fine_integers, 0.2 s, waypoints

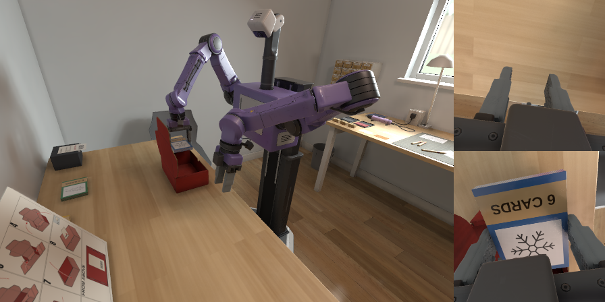R 445 -122 124, 0 -1 -100, -100 1 0, 88. L 436 291 147, 17 0 -98, -1 -100 -1, 44. Base. Camera 738 818 579, -46 -77 -45, -87 50 3
44465,-12238,12379,22017,-22324,107,8849,43638,29132,14663,-31245,122,-2719,4358,0,0,0

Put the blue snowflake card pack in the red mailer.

44902,-3967,12260,22068,-22343,-21,8614,43647,29161,14680,-31254,125,-2725,4358,2,0,1
